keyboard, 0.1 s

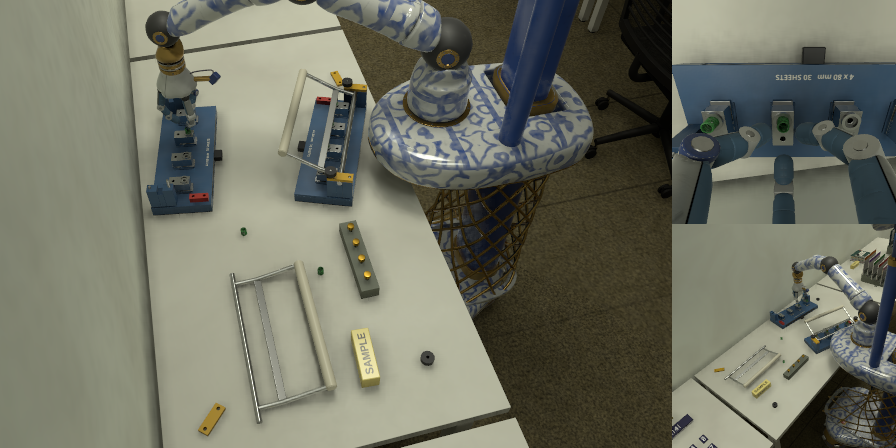R -373 1046 1164, -1 100 -1, -43 -1 -90, 25, tips 0 -21 147, 18 10 147, -18 10 146. Base. Camera 1158, 0 78 62, 100 0 0

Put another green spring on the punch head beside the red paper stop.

> d7 s7 q1 thumb 0 -2 0 index 1 1 0 middle -1 1 0
